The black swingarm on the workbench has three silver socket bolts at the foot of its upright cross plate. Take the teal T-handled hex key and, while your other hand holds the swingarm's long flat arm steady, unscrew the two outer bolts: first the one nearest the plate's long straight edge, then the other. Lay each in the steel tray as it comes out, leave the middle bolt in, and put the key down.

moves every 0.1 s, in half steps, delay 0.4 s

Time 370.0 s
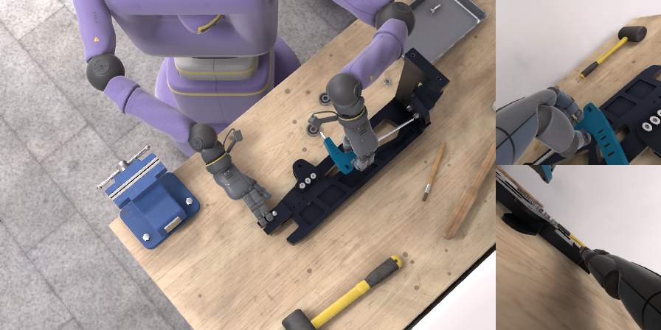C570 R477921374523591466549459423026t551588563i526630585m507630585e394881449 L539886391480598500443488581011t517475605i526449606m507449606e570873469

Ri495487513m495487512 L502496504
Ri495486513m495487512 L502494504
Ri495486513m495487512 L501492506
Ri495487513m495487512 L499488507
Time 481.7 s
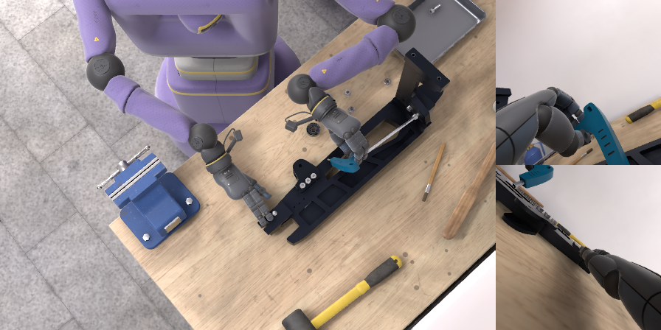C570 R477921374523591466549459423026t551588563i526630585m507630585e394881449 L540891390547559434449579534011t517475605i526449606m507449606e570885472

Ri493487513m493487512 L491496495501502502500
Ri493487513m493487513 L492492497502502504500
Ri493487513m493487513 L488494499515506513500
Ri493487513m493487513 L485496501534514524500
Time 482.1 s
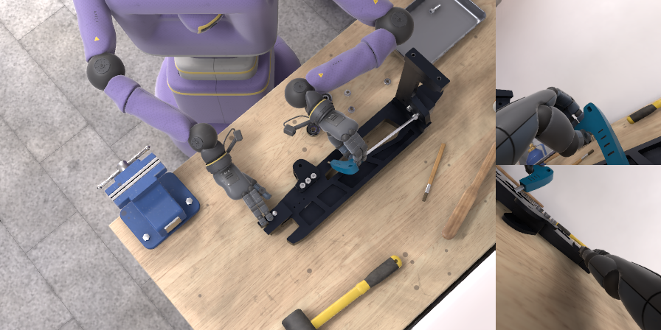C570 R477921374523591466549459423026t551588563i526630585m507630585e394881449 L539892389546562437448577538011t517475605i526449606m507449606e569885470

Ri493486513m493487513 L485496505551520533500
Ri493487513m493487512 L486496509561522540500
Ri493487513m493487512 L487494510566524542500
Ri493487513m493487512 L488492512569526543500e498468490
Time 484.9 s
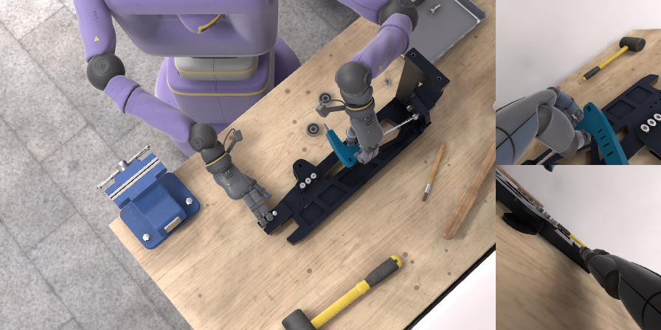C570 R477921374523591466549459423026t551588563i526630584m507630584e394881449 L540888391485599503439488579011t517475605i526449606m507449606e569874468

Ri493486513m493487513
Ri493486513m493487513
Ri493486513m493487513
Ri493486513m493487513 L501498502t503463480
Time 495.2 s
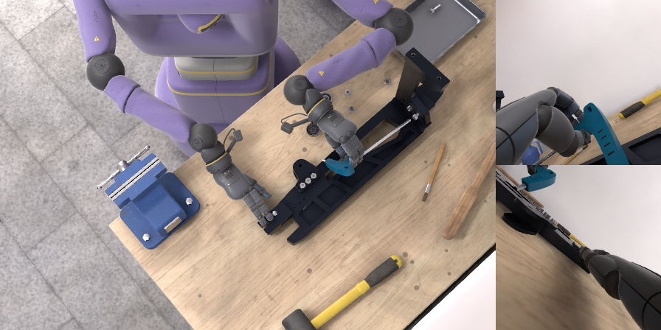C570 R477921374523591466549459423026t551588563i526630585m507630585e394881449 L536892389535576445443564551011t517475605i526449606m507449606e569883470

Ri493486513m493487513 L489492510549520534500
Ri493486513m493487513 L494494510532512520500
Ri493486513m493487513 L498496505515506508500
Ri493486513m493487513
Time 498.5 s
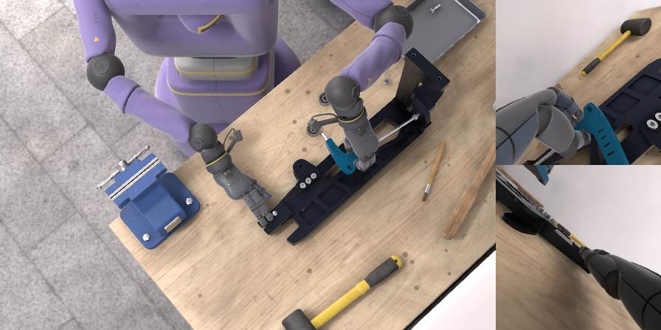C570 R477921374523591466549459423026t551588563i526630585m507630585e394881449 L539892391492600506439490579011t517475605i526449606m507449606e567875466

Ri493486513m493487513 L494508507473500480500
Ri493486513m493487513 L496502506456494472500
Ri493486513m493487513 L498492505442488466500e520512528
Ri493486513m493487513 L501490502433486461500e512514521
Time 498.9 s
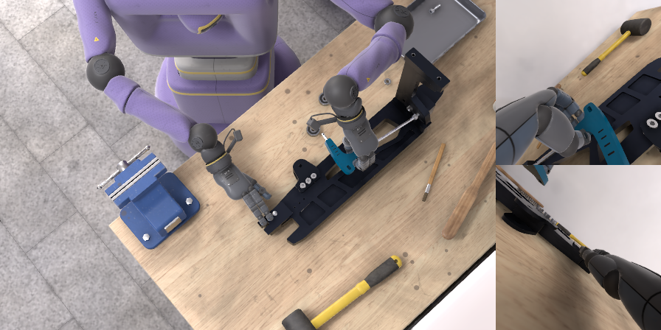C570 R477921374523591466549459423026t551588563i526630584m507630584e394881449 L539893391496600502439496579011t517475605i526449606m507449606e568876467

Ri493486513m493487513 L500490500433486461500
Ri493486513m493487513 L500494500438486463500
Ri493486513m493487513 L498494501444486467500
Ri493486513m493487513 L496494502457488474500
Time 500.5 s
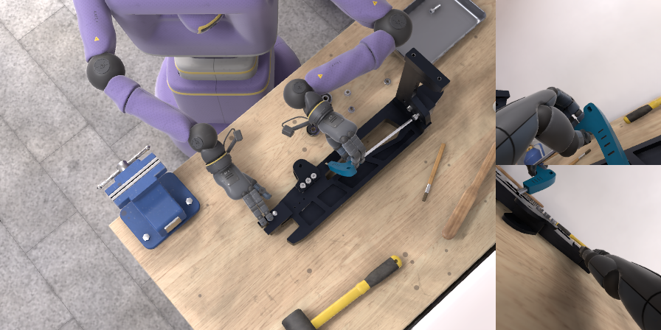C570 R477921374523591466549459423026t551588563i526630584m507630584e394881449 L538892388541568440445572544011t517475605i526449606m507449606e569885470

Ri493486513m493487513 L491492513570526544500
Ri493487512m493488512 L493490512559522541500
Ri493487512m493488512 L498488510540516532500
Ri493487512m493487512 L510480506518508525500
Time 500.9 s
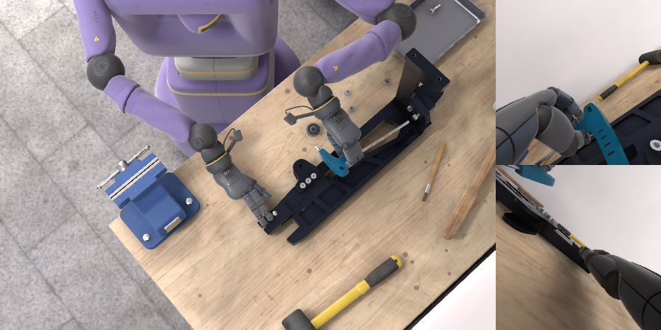C570 R477921374523591466549459423026t551588563i526630585m507630585e394881449 L534892390512595472441529575011t517475605i526449606m507449606e570878470

Ri493486513m493487512 L521468503499498521500
Ri493486513m493487512 L527462501489492519500
Ri493487513m493487512 L526466499489490519500
Ri493487512m493487512 L520476499493494512500
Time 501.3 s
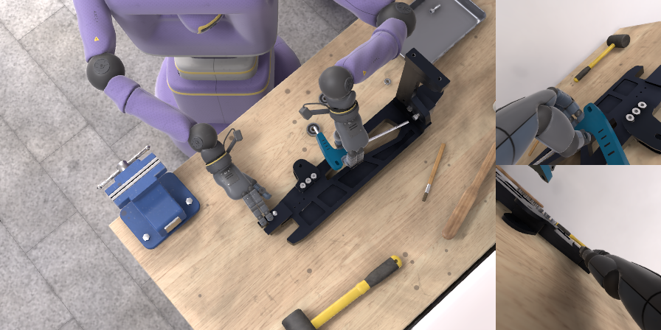C570 R477921374523591466549459423026t551588563i526630585m507630585e394881449 L534890393486599503449490586011t517475605i526449606m507449606e570875469

Ri493487512m493488512 L510488502
Ri493487512m493488512 L502496504
Ri493487512m493488512 L500496504500500500500
Ri493487512m493488512 L501494506
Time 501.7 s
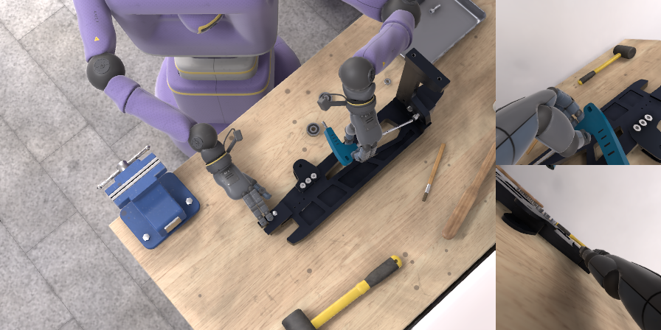C570 R477921374523591466549459423026t551588563i526629585m507629585e394881449 L540883393473596495446489583011t517475605i526449606m507449606e573874473

Ri493487512m493488512 L501490506
Ri493487512m493488512 L500488504
Ri493487512m493488512 L500490504
Ri493487512m493488512 L499494503502498499500
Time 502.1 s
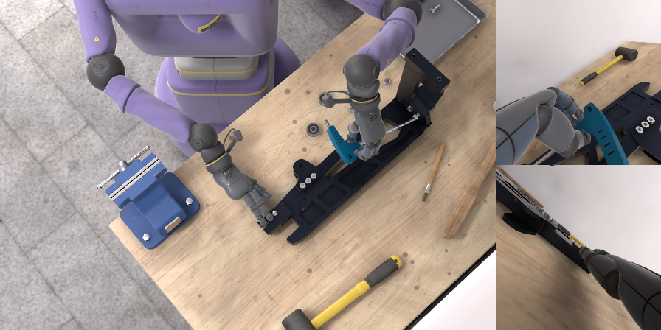C570 R477921374523591466549459423026t551588563i526630585m507630585e394881449 L540883393473596495446489583011t517475605i526449606m507449606e573874474

Ri493487512m493488512 L497500499503496496500
Ri493487512m493488512 L497510493507496492500
Ri493487512m493488512 L496522486511494486500
Ri493487512m493488512 L499530483512490483500
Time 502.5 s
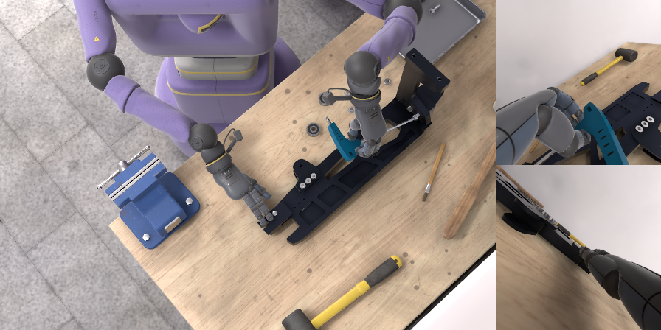C570 R477921374523591466549459423026t551588563i526630585m507630585e394881449 L540881394473596495445489583011t517475605i526449606m507449606e573874474

Ri493487512m493488512 L499534485512490483500
Ri493487512m493488512 L498532492510494484500
Ri493487512m493488512 L495528503508500485500
Ri493487512m493488512 L492520506506504488500
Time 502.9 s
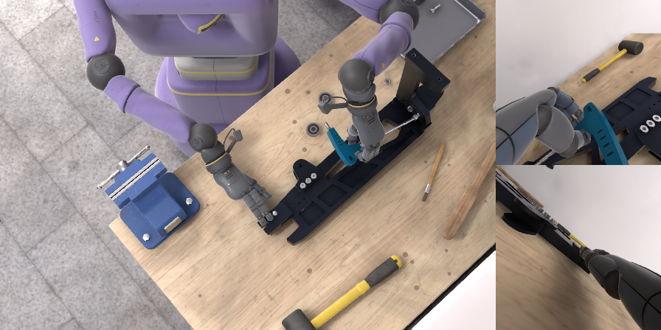C570 R477921374523591466549459423026t551588563i526630585m507630585e394881449 L540887391483599501440489579011t517475605i526449606m507449606e570874469

Ri493488512m493488512
Ri493488512m493488512
Ri493487512m493488512
Ri493487513m493488512
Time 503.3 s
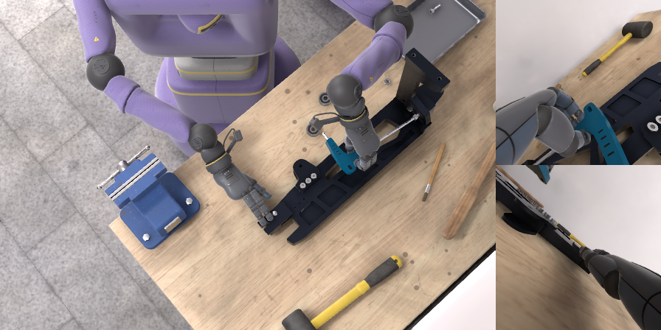C570 R477921374523591466549459423026t551588563i526630585m507630585e394881449 L539892391492599506439490579011t517475605i526449606m507449606e567875466

Ri493487513m493488512 L497502504493500494500
Ri493487513m493488512 L494508507482500484500e511504515
Ri493487513m493487512 L494506507466496474500e517508523
Ri493487513m493487513 L498496505448492469500e520514528
Ri493486513m493487513 L499492503437488466500
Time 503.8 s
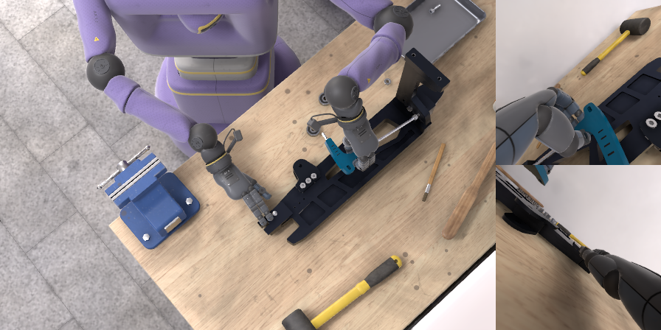C570 R477921374523591466549459423026t551588563i526630584m507630584e394881449 L539892391494600504439493579011t517475605i526449606m507449606e568876467

Ri493486513m493487513 L501490502433486461500
Ri493486513m493487513 L500492500435484462500
Ri493486513m493487513 L500492500440484462500e494526496
Ri493486513m493487513 L498494501450488469500e489522492
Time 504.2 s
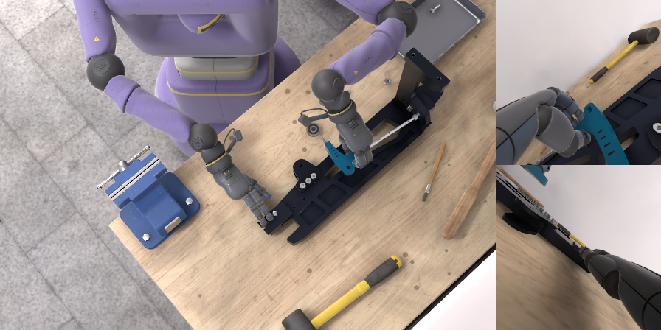C570 R477921374523591466549459423026t551588563i526630584m507630584e394881449 L539893391515594471438532571011t517475605i526449606m507449606e572879472

Ri493486513m493487513 L496494502462490476500
Ri493486513m493487513 L496498500482494486500
Ri493486513m493487513 L496506497502498495500
Ri493486513m493487513 L494506496512500501500
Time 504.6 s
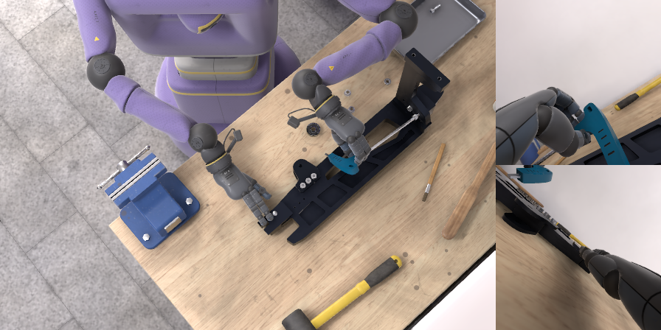C570 R477921374523591466549459423026t551588563i526630584m507630584e394881449 L540891389542566438446573542011t517475605i526449606m507449606e571884473

Ri493486513m493487513 L491502495
Ri493486513m493487513 L491496495
Ri493486513m493487513 L492492497499500503500
Ri493486513m493487513 L490492498509504509500
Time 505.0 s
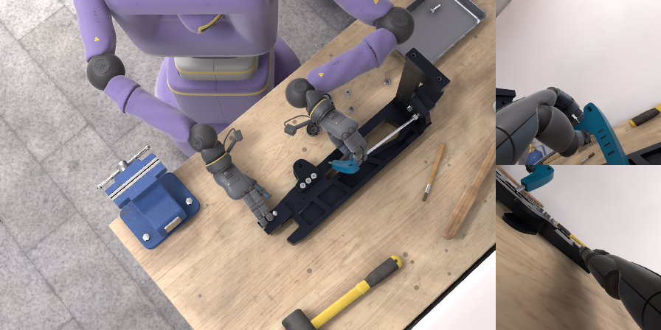C570 R477921374523591466549459423026t551588563i526630584m507630584e394881449 L540892389547561436449577537011t517475605i526449606m507449606e569886471

Ri493486514m493487513 L487496500527510520500
Ri493486514m493487513 L486496502545516530500
Ri493486514m493487513 L486496507557522537500e511466504
Ri493486513m493487513 L486496509564524541500
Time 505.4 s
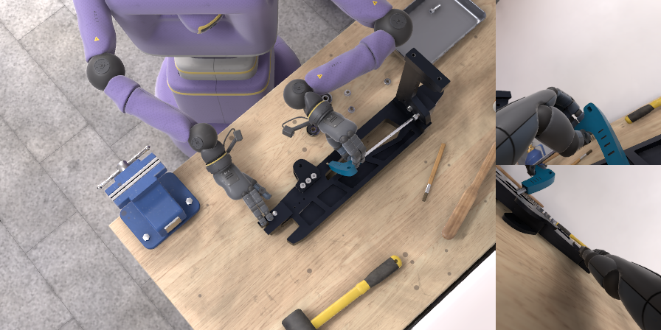C570 R477921374523591466549459423026t551588563i526630584m507630584e394881449 L538892388545563437447576538011t517475605i526449606m507449606e569885470

Ri493487513m493487512 L488492512567526543500
Ri493487513m493488512 L490492511567526543500
Ri493487513m493488512 L494488512551520538500t503463480
Ri493487512m493488512 L502486510531512527500
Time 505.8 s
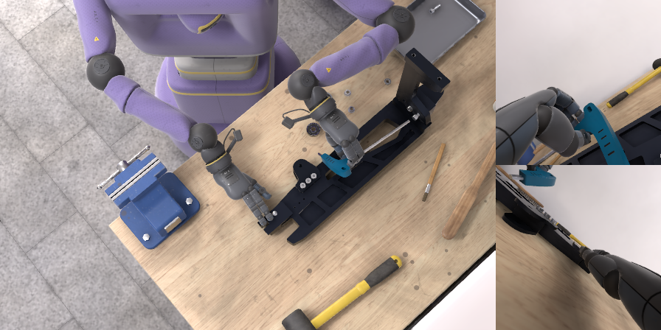C570 R477921374523591466549459423026t551588563i526630585m507630585e394881449 L535892389521589460441544567011t517475605i526449606m507449606e570879470

Ri493487512m493488512 L516476506510504522500
Ri493487512m493488512 L525466501495496522500
Ri493486513m493487512 L529464500490492520500
Ri493486513m493487512 L524468500490492516500
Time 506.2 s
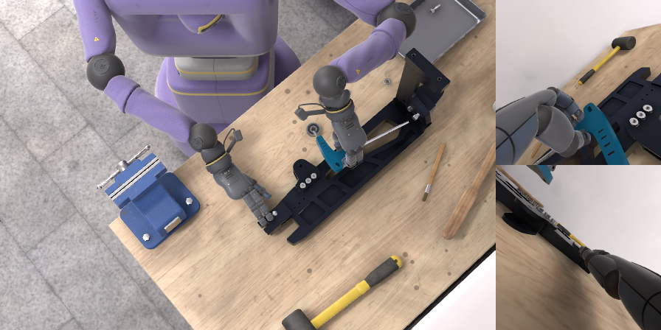C570 R477921374523591466549459423026t551588563i526630584m507630584e394881449 L533891393490600500448495585011t517475605i526449606m507449606e569876468

Ri493486513m493487512 L513480500494494510500
Ri493487513m493487512 L506492504
Ri493487513m493487512 L502496504
Ri493487513m493487512 L500496504
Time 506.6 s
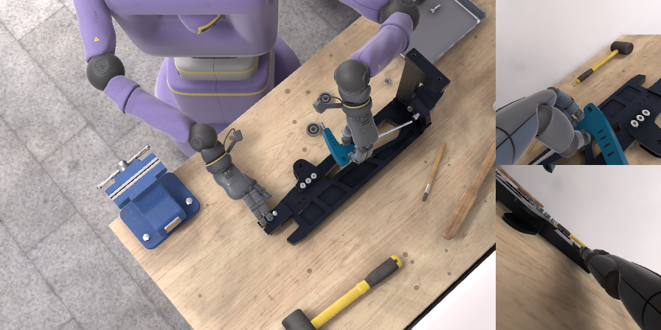C570 R477921374523591466549459423026t551588563i526630585m507630585e394881449 L538884393475597497447489584011t517475605i526449606m507449606e572875472

Ri493487513m493487512 L500492504
Ri493487513m493487512 L501490506
Ri493487513m493487512 L501488506
Ri493487513m493487512 L500490504
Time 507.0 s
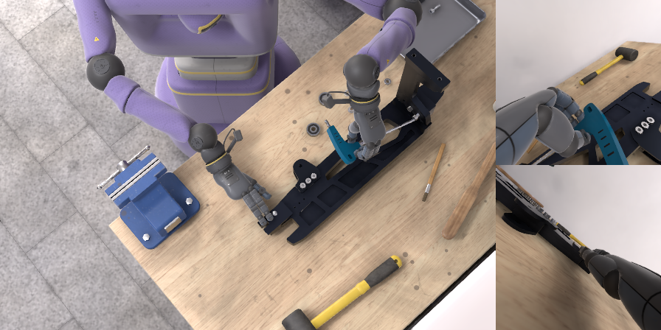C570 R477921374523591466549459423026t551588563i526630584m507630584e394881449 L540883393473596495446489583011t517475605i526449606m507449606e573874474

Ri493487513m493487512 L498496501501498497500
Ri493487513m493487512 L498504496504498494500
Ri493487513m493487512 L498516490508494489500
Ri493487513m493487512 L498526486513492485500
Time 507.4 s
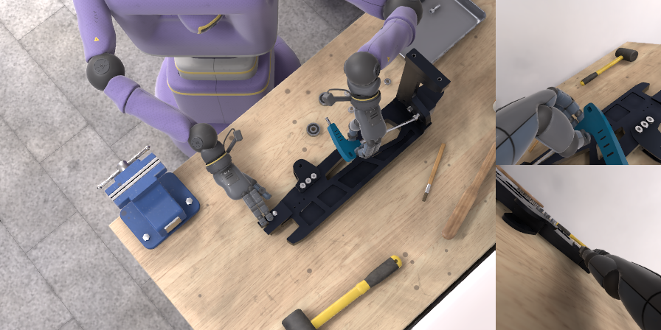C570 R477921374523591466549459423026t551588563i526630584m507630584e394881449 L540881394473596495446489583011t516475605i526449606m507449606e573874474

Ri493487513m493487512 L499532485514492482500
Ri493487513m493487512 L500532487512492483500
Ri493487513m493487513 L496530495510496484500e486500485
Ri493487513m493487513 L493526503507502486500
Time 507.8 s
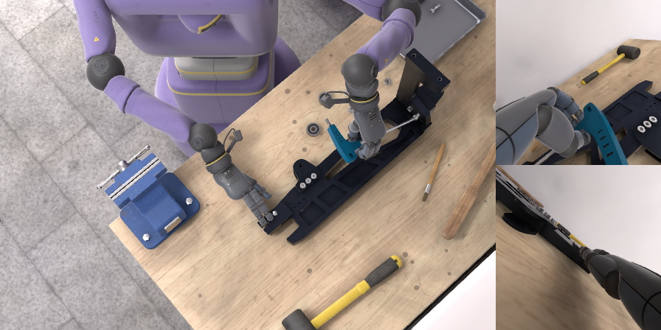C570 R477921374523591466549459423026t551588563i526630584m507630584e394881449 L540884392478598498443489581011t516475605i526449606m507449606e571874470

Ri493487513m493487513 L494514507502504490500
Ri493487513m493487512
Ri493486513m493487513
Ri493486513m493487513
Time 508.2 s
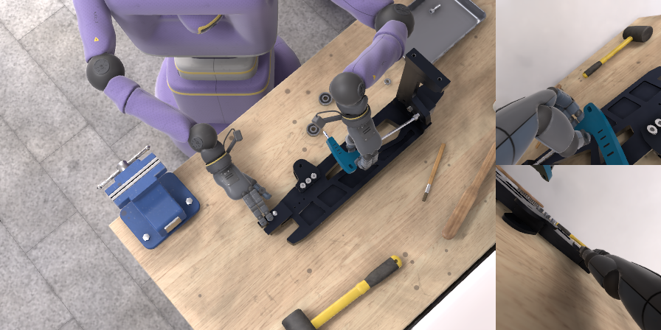C570 R477921374523591466549459423026t551588563i526630584m507630584e394881449 L540891390489599505439489578011t517475605i526449606m507449606e568874467

Ri493486513m493487513 L501500502499500498500t505463480
Ri493486513m493487513 L497506504489500492500
Ri493486513m493487513 L494510507476500483500
Ri493486513m493487513 L495502509458494473500
Ri493486513m493487513 L498494505444490467500
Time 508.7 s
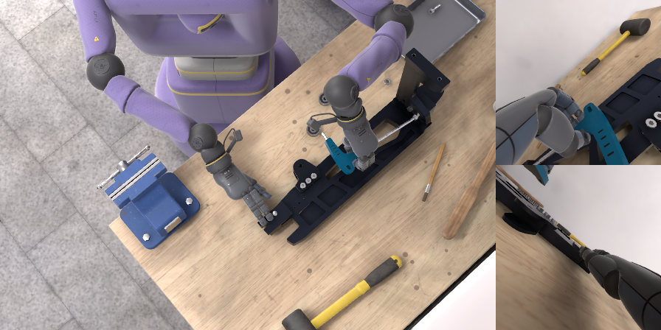C570 R477921374523591466549459423026t551588563i526630584m507630584e394881449 L539892391493600506439491579011t517475605i526449606m507449606e568875467

Ri493486513m493487513 L499490503435486462500
Ri493486513m493487513 L501490502433484461500
Ri493486513m493487513 L500492500435484462500
Ri493486513m493487513 L500494500441486464500
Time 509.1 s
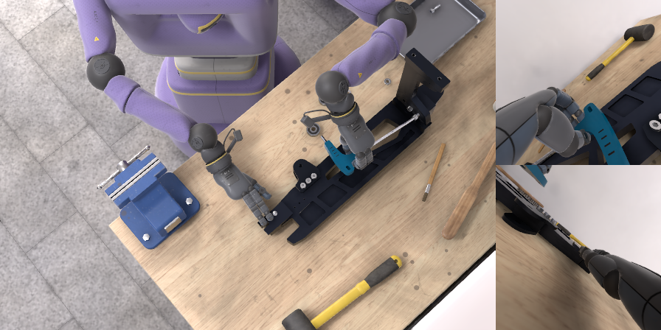C570 R477921374523591466549459423026t551588563i526630584m507630584e394881449 L539893391511597478438524575011t517475605i526449606m507449606e571878471

Ri493486513m493487513 L498496501455490470500e489520492
Ri493486513m493487513 L496496502471492481500
Ri493486513m493487513 L496498500489494492500
Ri493486513m493487513 L494506496508498498500
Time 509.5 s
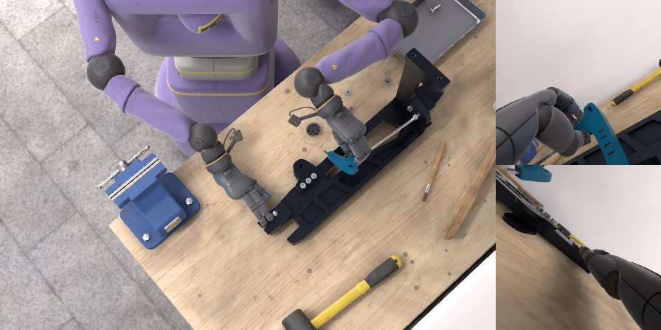C570 R477921374523591466549459423026t551588563i526630584m507630584e394881449 L540892390536574444442565549011t517475605i526449606m507449606e571884473

Ri493486513m493487513 L493504494
Ri493486513m493487513 L491500495505500502500
Ri493486513m493487513 L491496495
Ri493486513m493486513 L492492497502502504500
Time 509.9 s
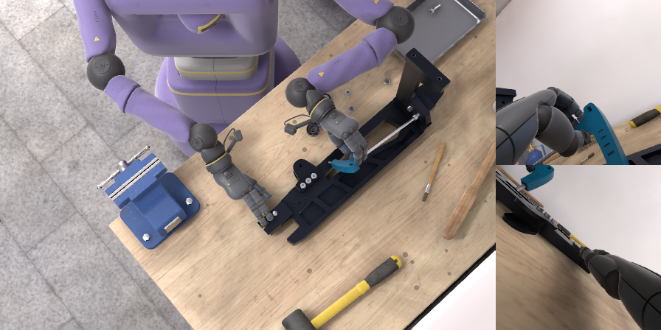C570 R477921374523591466549459423026t551588563i526630584m507630584e394881449 L540892389547561436448578536011t517475605i526449606m507449606e569885471

Ri493486513m493486513 L488494499515508513500
Ri493486513m493487513 L486496502534514524500
Ri493486513m493487512 L486496504551518533500
Ri493486513m493487512 L486494509560522538500
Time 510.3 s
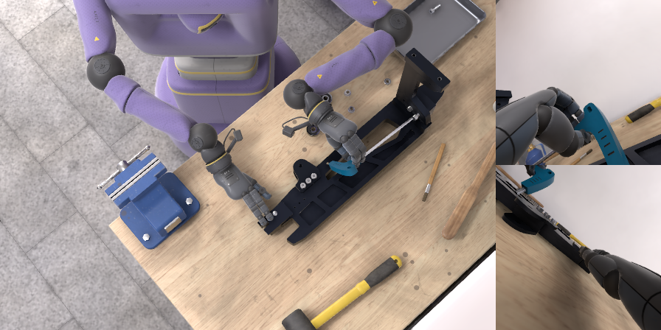C570 R477921374523591466549459423026t551588563i526630584m507630584e394881449 L539892388546563437448576538011t517475605i526449606m507449606e568885470

Ri493486513m493487512 L487494510566526542500e506466499
Ri493486513m493487512 L488494512570526544500e498468490
Ri493487513m493487512 L492490511562524541500e490476485
Ri493487513m493487512 L496488511544518532500
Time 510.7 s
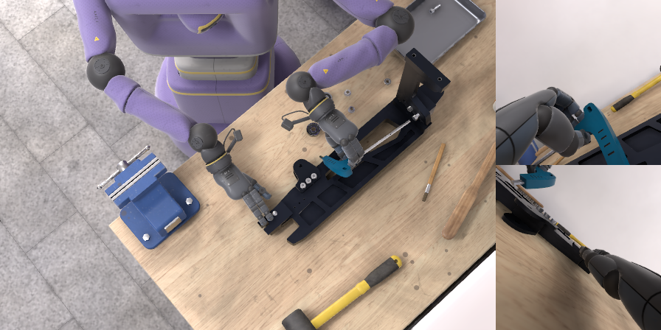C570 R477921374523591466549459423026t551588563i526629585m507629585e394881449 L535892389522588459441546566011t517475605i526449606m507449606e570881470

Ri493487512m493488512 L506482508523508525500
Ri493487513m493487512 L520472504502498523500
Ri493487513m493487512 L529464500492492521500
Ri493487513m493487512 L529464500489492519500
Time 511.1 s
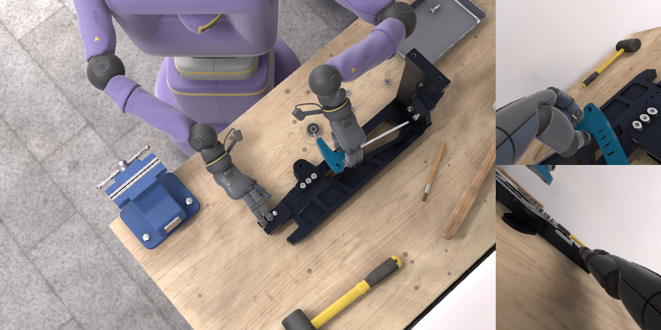C570 R477921374523591466549459423026t551588563i526630585m507630585e394881449 L533891393491600500448496585011t517475605i526449606m507449606e569875468

Ri493487513m493487512 L520472499491494513500
Ri493487513m493487512 L510486502
Ri493487513m493487512 L504494503
Ri493487513m493487512 L500496504
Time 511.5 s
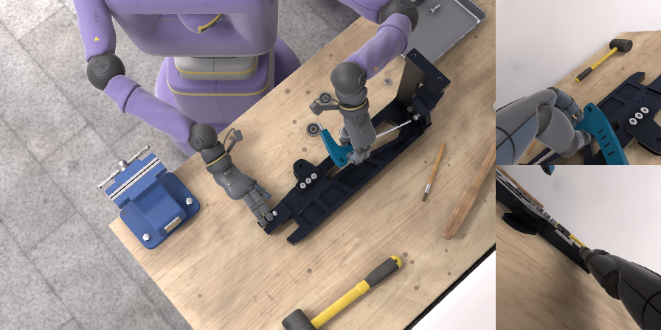C570 R477921374523591466549459423026t551588563i526630585m507630585e394881449 L537885393477597499447489584011t517475605i526449606m507449606e572874472

Ri493487513m493487512 L500496504
Ri493487513m493487512 L501492506
Ri493487513m493487512 L501490506
Ri493487513m493487512 L501488506
